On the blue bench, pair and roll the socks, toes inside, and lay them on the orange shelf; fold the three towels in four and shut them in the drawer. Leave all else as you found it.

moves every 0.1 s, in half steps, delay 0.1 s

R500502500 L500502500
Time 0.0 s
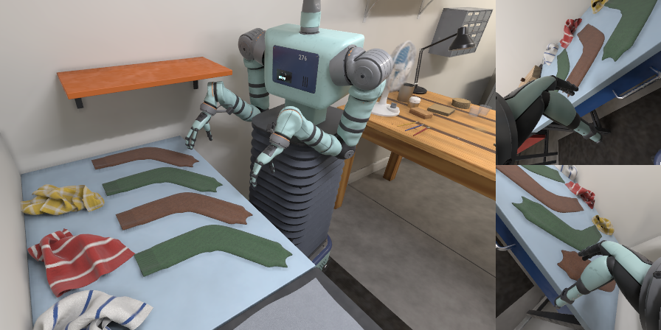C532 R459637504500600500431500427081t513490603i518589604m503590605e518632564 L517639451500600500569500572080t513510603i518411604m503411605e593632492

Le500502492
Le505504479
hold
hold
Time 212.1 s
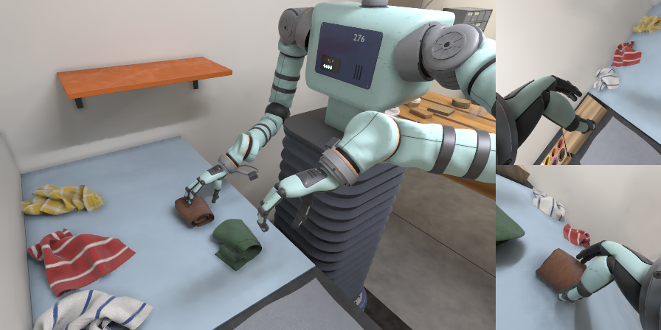C532 R471642421470594482420465451068t513499604i518579606m503579605e530607509 L517588343476597492591525532052t512493605i518429606m504428605e619549332

R500522503e485498504
R500524503e485498504
R499522502t500503500i500498500m500497500e486498502
R497514500499500502500i500499500m500499500e492498501
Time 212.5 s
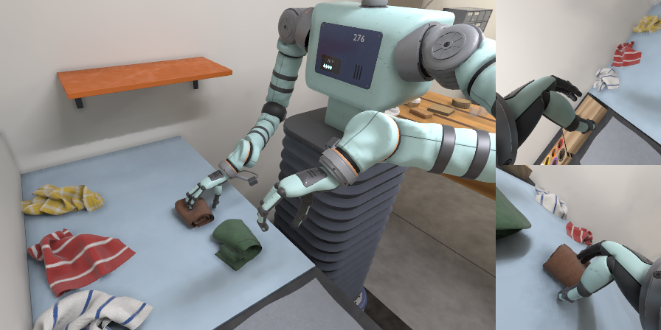C532 R471647421470594482420465451067t513500604i518579606m503579605e527607510 L517588343476597492591525532052t512493605i518429606m504428605e619549332

R498506499498500503500t500508501i500496500m500498500
R497504498498500503500t500504500m500496500
R497504498498500503500t500505500i500496500m500495500
R496504499497500505500i500496500m500495500
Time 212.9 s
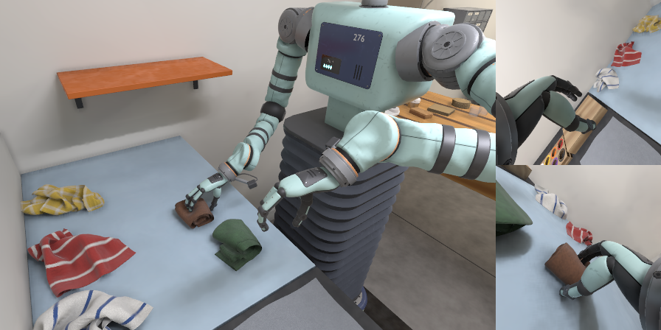C532 R470648420468593480421462452057t513506605i518576605m503575605e527607510 L517588343476597492591525532052t512493605i518429606m504428605e619549332

R496504499497500505500t500504500i500493500m500495500
R496504499499500504500t500504500i500496500m500495500
R497504498499500504500t500504500i500494500m500493500
R497504498497500505500t500504500m500495500
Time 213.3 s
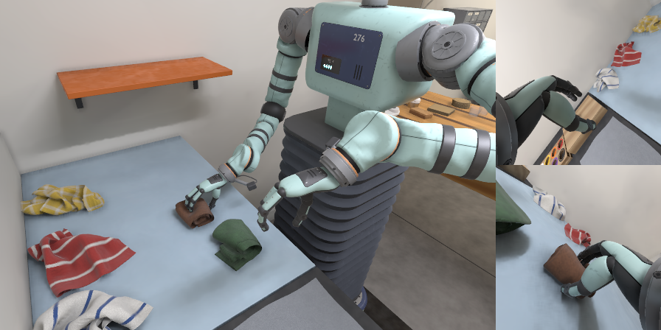C532 R469648420465591479422459452048t513510605i518570605m503570605e527607510 L517587343476597492591525532052t512493605i518429606m504428605e619549332

R496504499497500505500t500506500i500493500m500493500
R496506499497500505500t500504500
R496506499497500505500t500506500i500493500m500493500
R496504499498500503500t500509500
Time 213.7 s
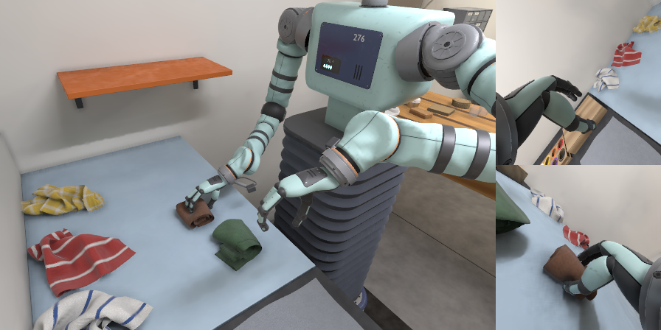C532 R468648419461589476424455453036t513515605i518564606m503564605e527607509 L517587343476597492591525532052t512493605i518429606m504428605e619548332

R494504498498500503500t500506500i500492500m500493500
R494504498497500505500t500509500
R496504499497500505500i500492500m500492500
R498504499497500505500t500508499i500492499
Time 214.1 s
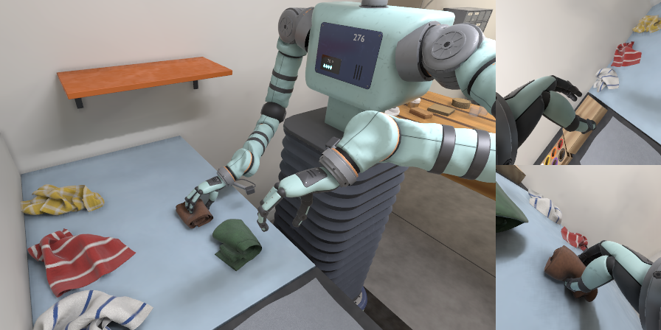C532 R467648418458587474426451455024t513521605i518558606m503558606e527607509 L517587343476597492591525532052t512493605i518429606m504428605e619548332

R497506498497500505500t500501499i500492499m500493499
R496506499498500503500i500491499m500492499
R496506499498500503500i500497499m500492499
Rt500501500m500492499
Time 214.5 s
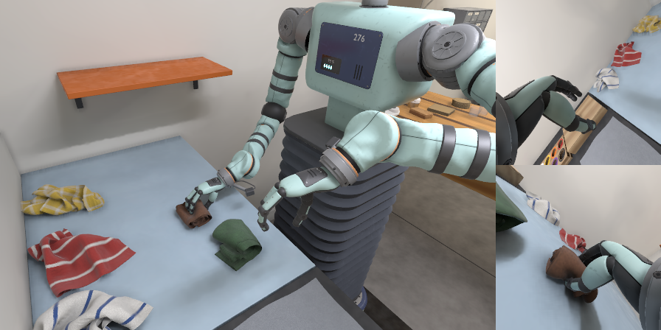C532 R466648418456585472427448456022t513519604i518555606m503554607e527607508 L517587343476597492591525532052t512493605i518429606m504428605e619548332

R498506499t500506499i499494498m501497498
Rt500511498i499490497m501495497
Rt501516496i499487496m501494496
Rm500494497
hold
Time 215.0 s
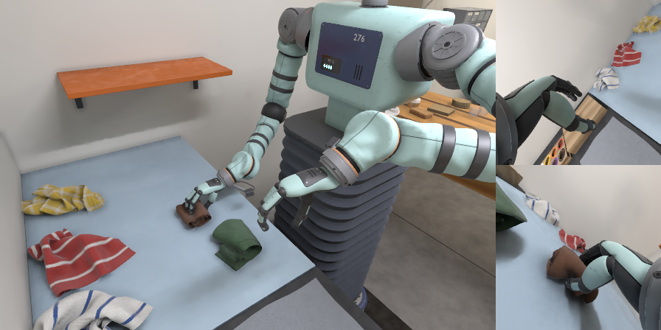C532 R466649418456585472427448456018t513522604i518552605m504553606e527607508 L517587343476597492591525532052t512493605i518429606m504428605e619549332

hold
hold
R499494502502500497500e489498505
R499482502505500493500e483496507
R499478502506500492500e487498505
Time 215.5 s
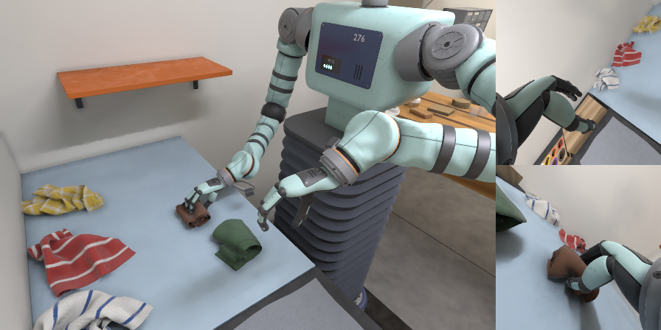C532 R466647418457586473426449455018t513523604i518552605m503553605e526606509 L517587343476597492591525532052t512493605i518429606m504428605e619548332

R500476500506500492500e489498502
R500476500504500491500
R499472502504500491500
R497458505505504493500
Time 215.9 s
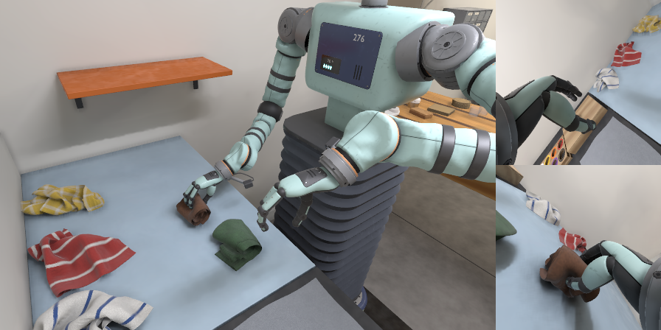C532 R466642418463590477423457453017t513522604i518552605m503553605e523606509 L517587343476597492591525532052t512493605i518429606m504428605e619548332

R494444508503506495500
R494438508505508493500e489498495
R494436508505508493500e489498487
R493436510503508492500e492498484
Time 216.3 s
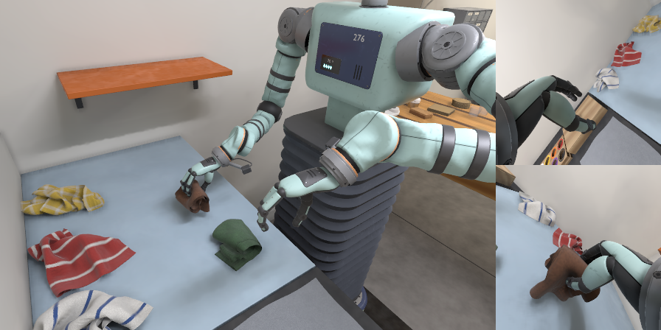C532 R465629419467593482419462455017t513522604i518551605m503553605e522606508 L517587343476597492591525532052t512493605i518429606m504428605e619548332

R493436510502508494500e480496483
R493436510503508495500e475494480
R492436511505510493500e473492476
R486436517502512494500e473490476
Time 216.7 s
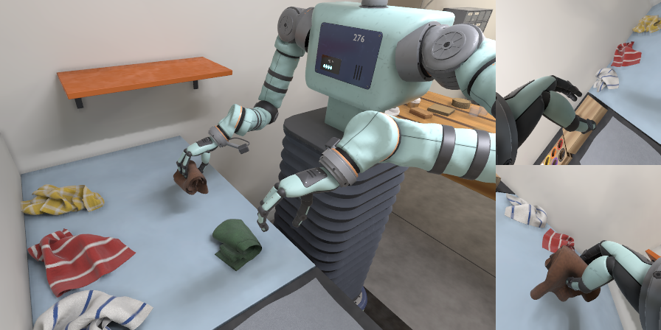C532 R463612422472595487414469460017t512522604i518551605m503553605e517605504 L517587343476597492591525532052t512493605i518429606m504428605e619548332

R477436523501514496500e466488478
R471434526502516497500e459486478
R471434526502516497500e465486470
R471434526501516496500e475486463
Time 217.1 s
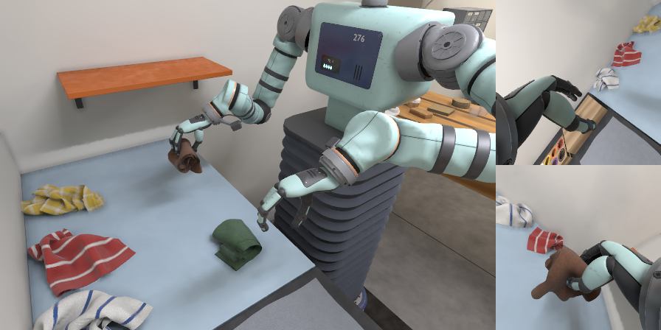C532 R458599427473596490409471469017t512522604i518551605m503553605e510602499 L517588343476597492591525532052t512493605i518429606m504428605e619549332

R473432527501514496500e482486453
R473432527502514497500e489486443
R473434527502516497500e490482434
R471434526502516497500e487476432
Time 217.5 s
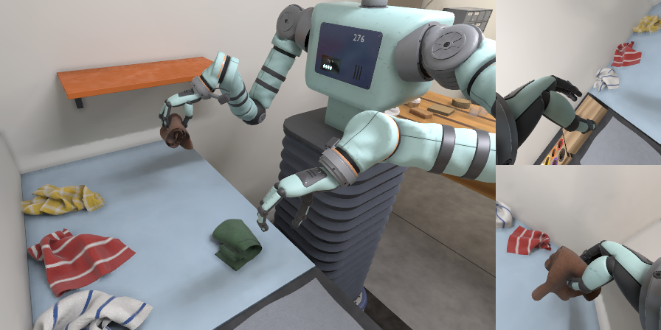C532 R452584432476597493406475479017t511522604i518551605m503553605e507599487 L517588343476597492591525532052t512493605i518429606m504428605e619549332

R471434526502516497500e484470432
R474434526502516497500e482464433
R473434527502516497500e479460436
R466440534501518498500e472458450
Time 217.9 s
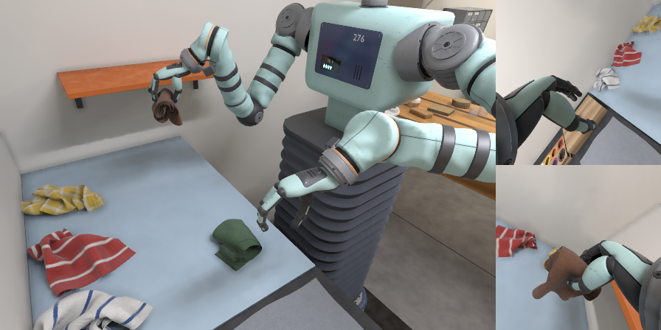C532 R446569438479598497403479490017t511522604i518551605m503553605e503591473 L517588343476597492591525532052t512493605i518429606m504428605e619549332

R459444540500518500500e464458467
R455446542500518500500m500494498
R454446543502520501500
R455446542500520503500
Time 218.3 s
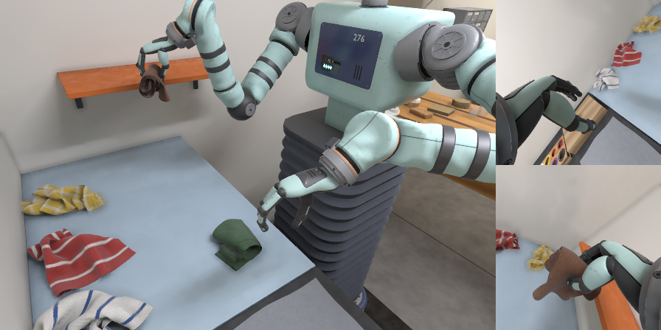C532 R436556447480598500402480503017t510522604i518551605m503552605e494581466 L517588343476597492591525532052t512493605i518429606m504428605e619548332

R458448539500518503500
R475468524
hold
hold
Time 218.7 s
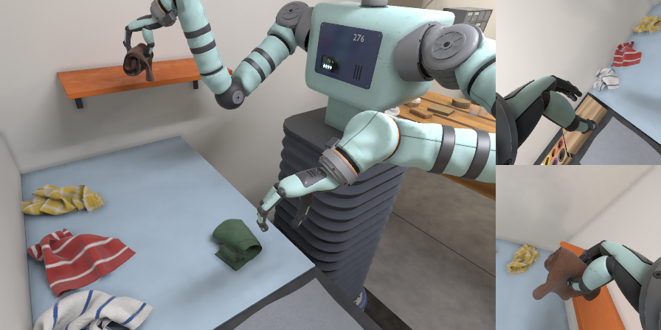C532 R429547453480598502403480512017t510522604i518551605m503552605e489575465 L517588343476597492591525532052t512493605i518429606m504428605e619548332

hold
R500502503500502500500
hold
hold
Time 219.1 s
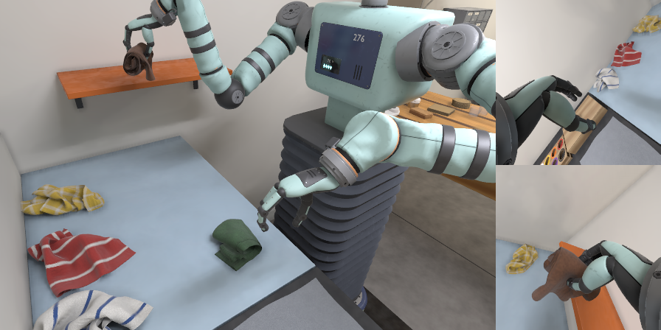C532 R429547453480598503403479513017t510522604i518551605m503552605e489575465 L517588343476597492591525532052t512493605i518429606m504428605e619548332

hold
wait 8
R500502503
R486502510499502502500
R454504523499506502500e478492521
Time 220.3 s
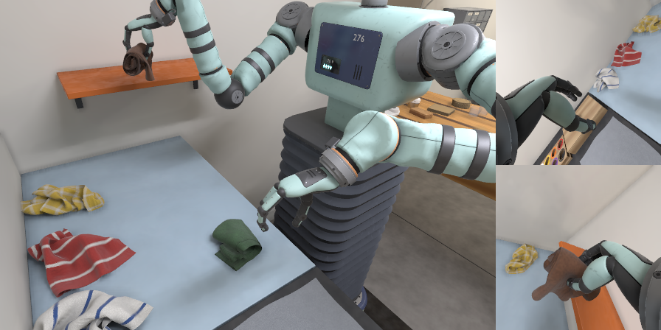C532 R426547454479598503403479514017t510522604i518551605m503552605e488575466 L517588343476597492591525532052t512493605i518429606m504428605e619548332

R416506546500512503500e467482526
R385508568500514503500e460472533
R368508592501514506500e454464536
R365506613501514508500e454458533
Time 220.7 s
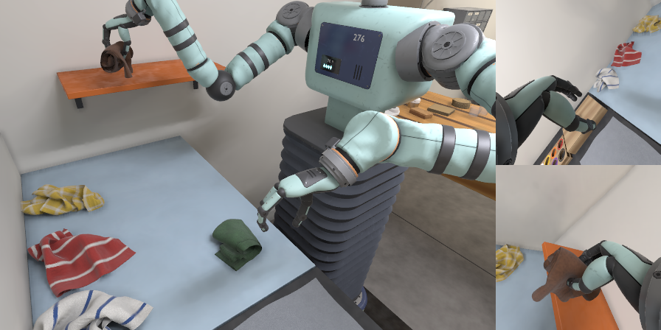C532 R404549467479598505405478523017t510522604i518551605m503552605e479569472 L517587343476597492591525532052t512493605i518429606m504428605e619548332

R382506617501512508500e458454531
R412506599501510506500e467460526
R445504566501506506500e479472519
R477504533e491490509
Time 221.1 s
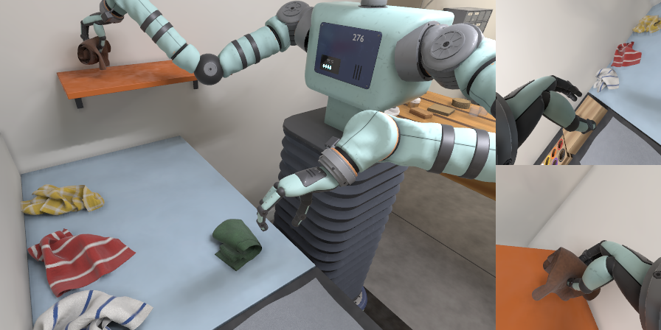C532 R383550488477597507407476529017t510522604i518551605m503552605e472560478 L517588343476597492591525532052t512493605i518429606m504428605e619549332

hold
hold
hold
R502500501
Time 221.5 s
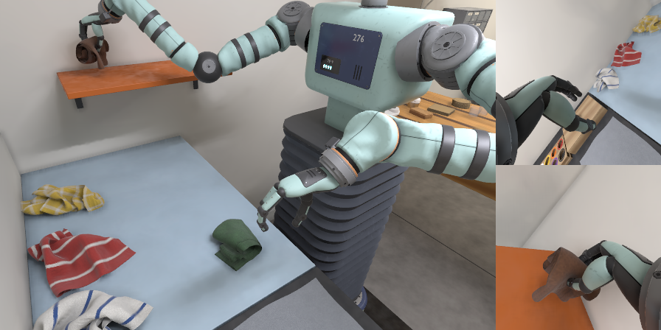C532 R382550489475597508408474529017t509522604i518551605m503552605e472560478 L517588343476597492591525532052t512493605i518429606m504428605e619548332

hold
hold
R503512502
R504522501
R503524500
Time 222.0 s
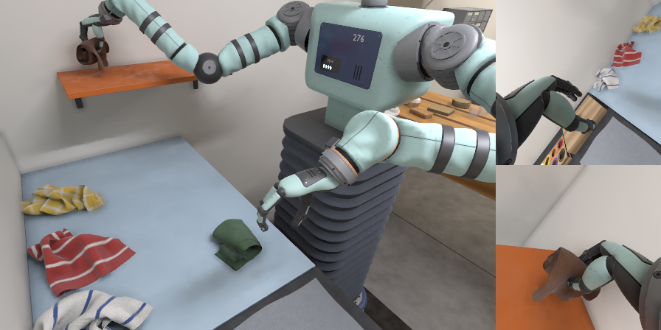C532 R382553489475597508408474529017t509522604i518551605m503552605e472561478 L517588343476597492591525532052t512493605i518429606m504428605e619548332

R502524501
R503524502
R506524502
R511518498502500504500
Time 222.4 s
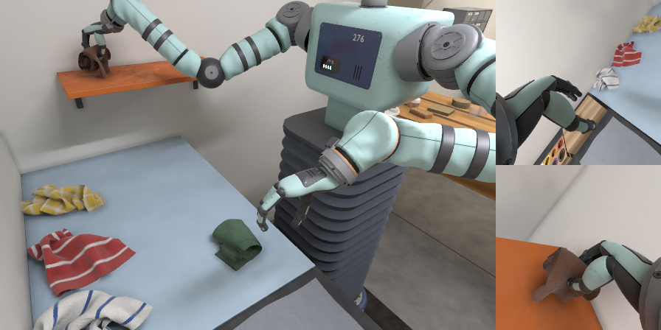C532 R383557489475597508408474529017t509522604i518551605m503552605e474565479 L517588343476597492591525532052t512493605i518429606m504428605e619548332

R519510494503500507500
R523508495503500507500
R523506495501500508500
R523508495501502508500
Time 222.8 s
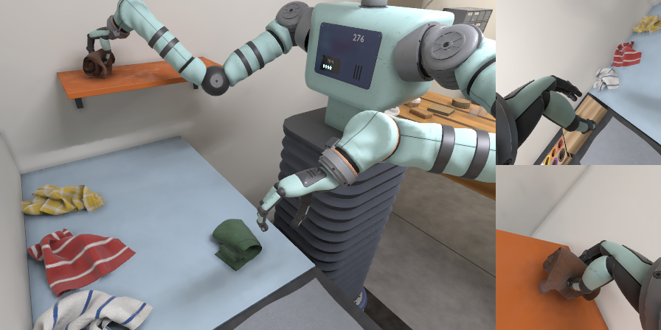C532 R387559488470595509409468528017t509522604i518551605m503552605e478571478 L517588343476597492591525532052t512493605i518429606m504428605e619548332

R523508495503502507500t504513497
R522508496503500507500e518526506
R522508496503500507500e515526513
R520510497501500506500e515524513
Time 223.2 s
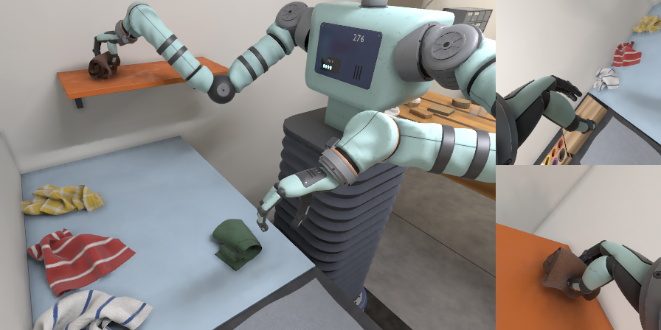C532 R391560486465593511411463528017t509522604i518551605m503553605e483577479 L517588343476597492591525532052t512493605i518429606m504428605e619548332

R515512496501500506500e514522515
R514514498501500506500e514522518
R516516499501500506500e514522518
R514514498501500506500e514520518
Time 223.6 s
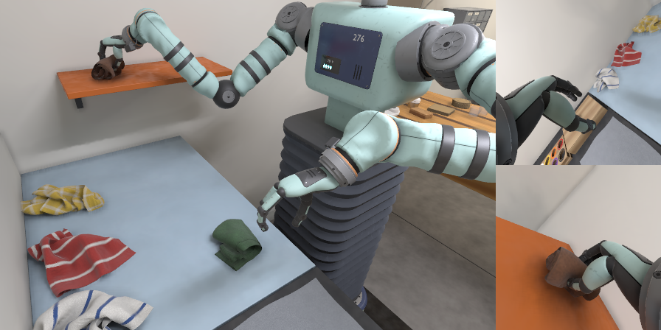C532 R395563485461591512413459527017t509522604i518551605m503553605e486583483 L517588343476597492591525532052t512493605i518429606m504428605e619548332

R515514496501500506500e513520517
R515516496501502506500
R514516498502500504500
R508510499500500503500
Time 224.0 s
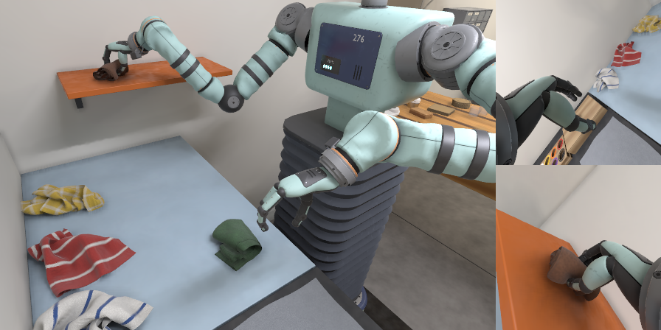C532 R397565484457589513415455527017t510522604i518551605m503552605e489587485 L517587343476597492591525532052t512493605i518429606m504428605e619549332

Rt504514497
R500506503i500490497
hold
hold
Ri499490497
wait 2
R499502502501500498500
R500498503
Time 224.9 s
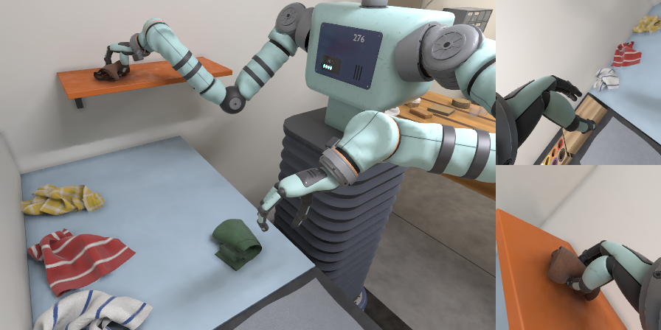C532 R398566484456589513415454527017t510522604i518551605m503552605e490587485 L517588343476597492591525532052t512493605i518429606m504428605e619549332

R502498501
R503500502
R504500501t504511498i499493498m501495499
R504498501t503505499i499500499m501500499
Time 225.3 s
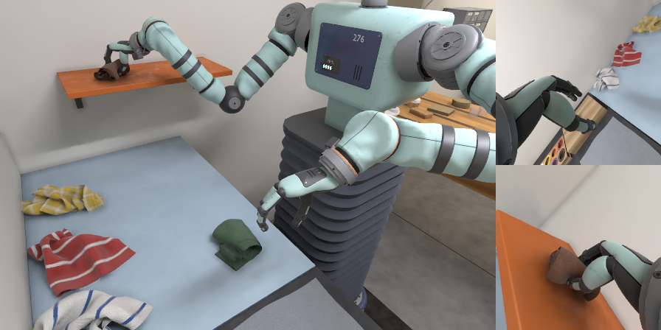C532 R398565484457589514415455527017t510522604i518551605m503553605e489587485 L517588343476597492591525532052t512493605i518429606m504428605e619549332

R504498501t503499500i500507500m500505500e497498505
R504498501t503501500i500504500m500503499e496498509
R506498502t503496500i500508499m500507499e497498505
R504498501t502500500i500504499m500503499
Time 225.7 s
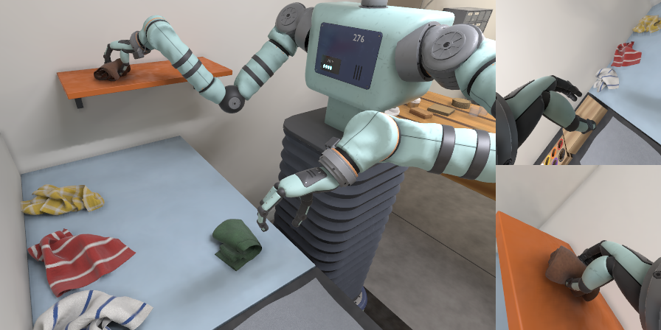C532 R399564484457589514415455527025t512520605i518557606m504557605e489587486 L517587343476597492591525532052t512493605i518429606m504428605e619548332

R504498501t502494500i500509499m500509499
R506498499t501497500i500505500m500505500
R506498499t500491499i500506500m500508500
R504496501t499496500i500501501m500501501
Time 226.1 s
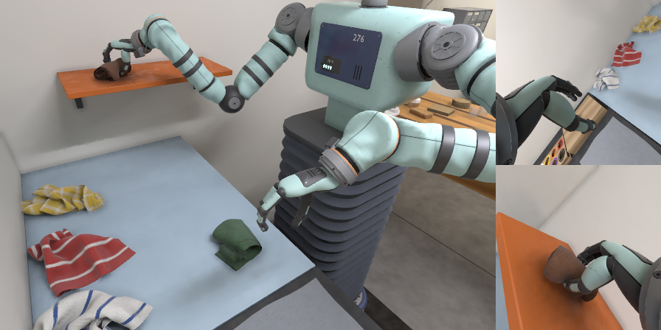C532 R400563484457589514415455527037t514515605i518565605m504565605e489587486 L517588343476597492591525532052t512493605i518429606m504428605e619549332

R504498501498500499500t499493500i500505501m500505501
R504496501t499491500i500509500m500508500
R506484502i500508500
R507472500t500495500
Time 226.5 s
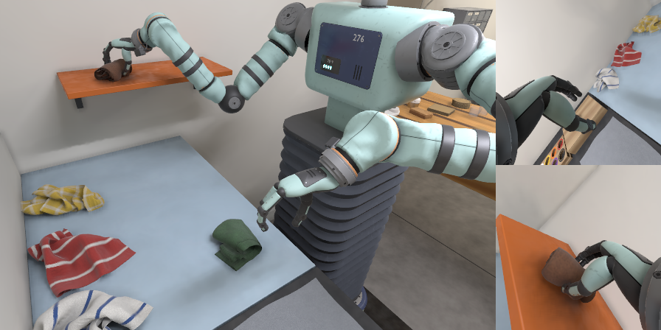C532 R400562483457590513415455527053t513506605i518572606m503572605e489586484 L517588343476597492591525532052t512493605i518429606m504428605e619549332

R507468500
R507470500
R507470500
R511470498500498500500t500499500i500501500m500501500
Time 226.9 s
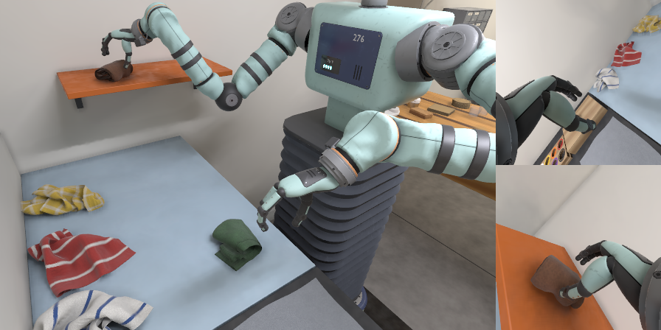C532 R401555483457589513415455527060t513503604i518575606m503575605e486582481 L517588343476597492591525532052t512493605i518429606m504428605e619549332

R528478481501494498500e496494495
R547488465501488496500t500498500i500503500m500503500e503504502
R555492461499484494500e507506500
R556492459499484494500t500497500i500503500m500503500e507504497
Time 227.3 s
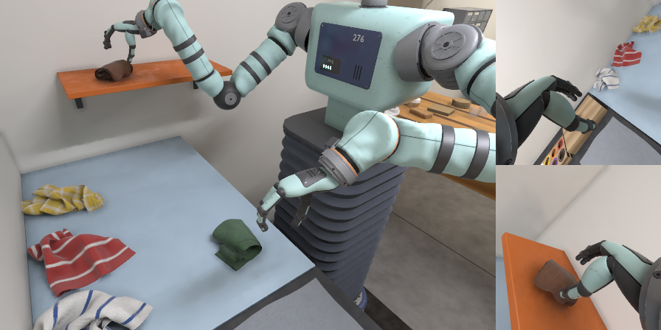C532 R409550477458590511412457521063t513502605i518577606m503577605e487582480 L517588343476597492591525532052t512493605i518429606m504428605e619548332

R555492458497484493500e506502492
R555492458497484493500t500497500i500502500m500503500e509500477
R555492458499484494500m500502500
R552494461499486494500
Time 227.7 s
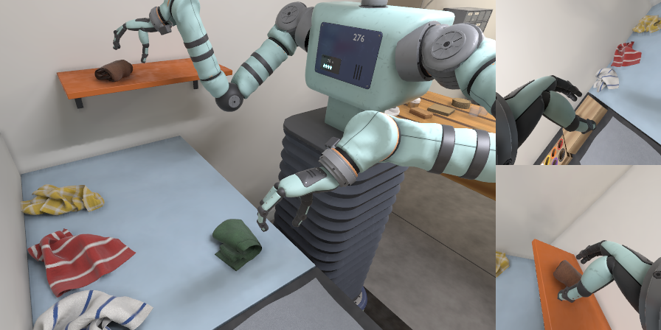C532 R421548468461592505409461511069t513498604i518580606m503580605e489583476 L517588343476597492591525532052t512493605i518429606m504428605e619549332

R533496477498490496500
hold
R500502503
hold
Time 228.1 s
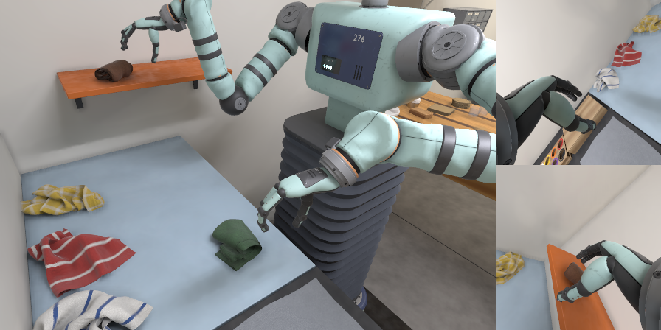C532 R426547463462593502407462505070t513498604i518580606m503581605e492583472 L517588343476597492591525532052t512493605i518429606m504428605e619549332

hold
hold
R530516475501492498500
R559534449501484498500
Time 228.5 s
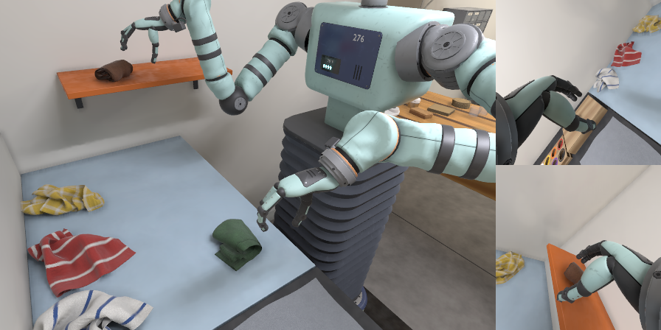C532 R427548463463593502407463505070t513498604i518580606m503581605e494584471 L517588343476597492591525532052t512493605i518429606m504428605e619548332

R569538441501480498500e548534495
R570536440500480497500e539530508
R567538440498480496500e533528516
R566540442498478496500e525526523
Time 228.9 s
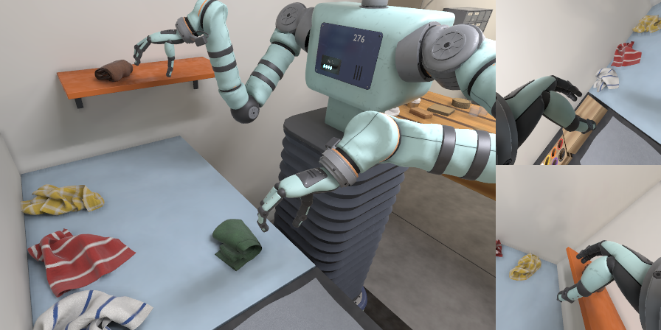C532 R442555449464593497407464491070t513498604i518580606m503581605e503591472 L517587343476597492591525532052t512493605i518429606m504428605e619548332

R566540442501478496500e527524517
R566542442501480496500e524520517
R560554447500484497500e522524535
R553570457498486499500
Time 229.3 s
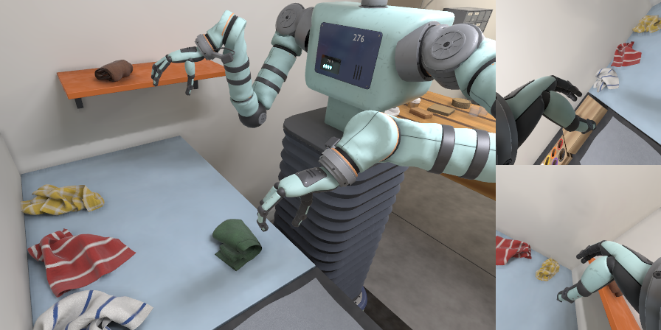C532 R457564435466594492409465477070t513498604i518580606m503581605e508597479 L517587343476597492591525532052t512493605i518429606m504428605e619548332

R550576462498488499500
R548576460498488499500e508518555
R548576460500488497500e480506562
R548578460500488497500e474500553
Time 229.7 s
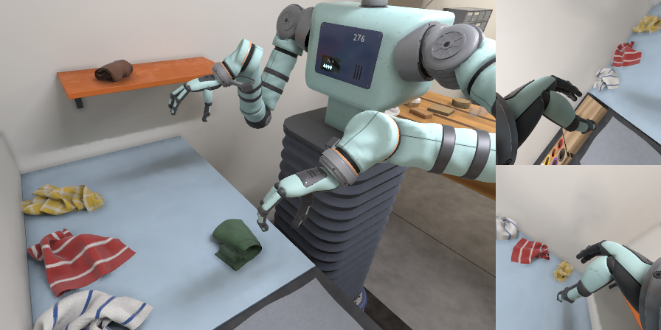C532 R468580426467594489412465469070t513498604i518580606m503581605e509600491 L517587343476597492591525532052t512493605i518429606m504428605e619548332

R547580462500488497500
R547578462500488497500
R550576462498488499500
R550576462498488499500
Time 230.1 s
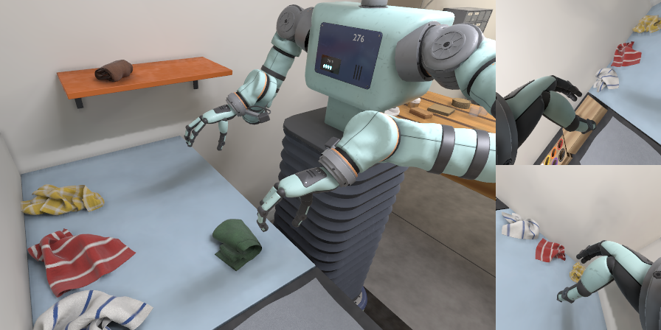C532 R478597417468594487414466461070t513498604i518580606m503581605e509601497 L517587343476597492591525532052t512493605i518429606m504428605e619548332

R548576460498488499500
R547574462498488499500
R547574462498488499500
R546574464501488498500i500501500e500498486
